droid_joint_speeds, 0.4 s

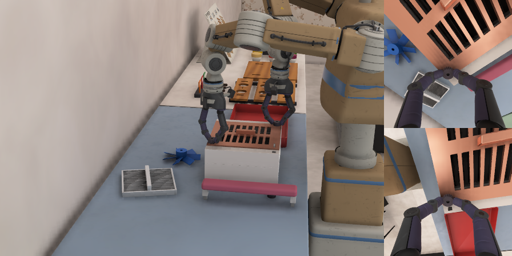R joints 115 -2 -121 125 -51 3 -137, 251 -97 921, 0 0 -100, 98 -21 0, 16, tips 0 -17 145, 0 16 145. L joints 99 -2 -113 68 -71 17 124, 438 88 921, 0 0 -100, -80 60 0, 16, tips 0 17 145, 0 -16 145. Torso joints 535. Base. Camera 219 1773 1576, 16 -93 -35, -99 -17 0

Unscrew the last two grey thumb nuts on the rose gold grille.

[0.00, -0.01, -0.01, 0.00, 0.01, -0.02, -0.45, 0.82, 0.000, -0.083, 0.039, 0.000, 0.111, 0.063, -0.04, 0.01, 0.08, -0.03, -0.07, -0.06, 0.34, 0.82, 0.000, 0.084, 0.041, 0.000, -0.115, 0.068, 0.002, 0.000, 0.000, 0.000]
